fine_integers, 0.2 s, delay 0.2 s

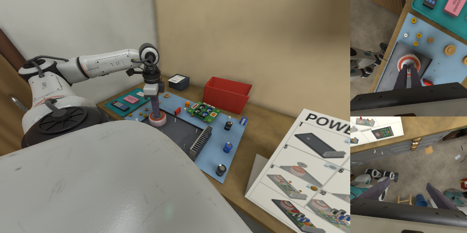R 275 -416 216, 0 0 -100, 0 -100 0, 128. L 272 483 72, 0 0 -100, 56 83 0, 12. Base. Head 58 42. Camera 115 71 439, 40 63 -67, 84 -54 0
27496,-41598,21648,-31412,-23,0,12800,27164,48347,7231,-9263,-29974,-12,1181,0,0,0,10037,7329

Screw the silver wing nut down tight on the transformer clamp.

27503,-41606,21644,-31412,-23,0,12800,27222,48326,7228,-17239,-26214,-34,25,-3,-1,-3,10018,7326
